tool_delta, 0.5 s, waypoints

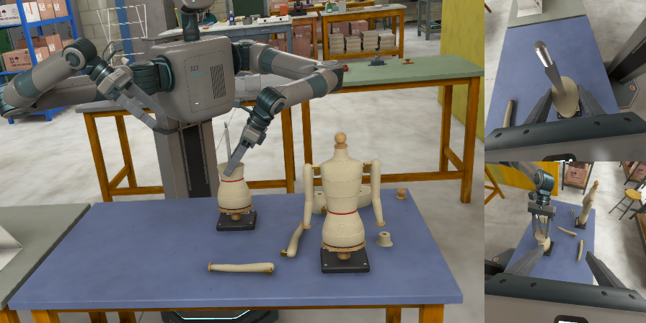R -277 329 1269, 67 74 -1, -2 0 -100, 108. L -98 556 1408, -58 81 6, 10 0 99, 62. Base. Camera 759, -4 36 93, 99 10 0

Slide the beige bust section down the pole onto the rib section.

R500500500500500500500 L498500489500500500521 B500500500
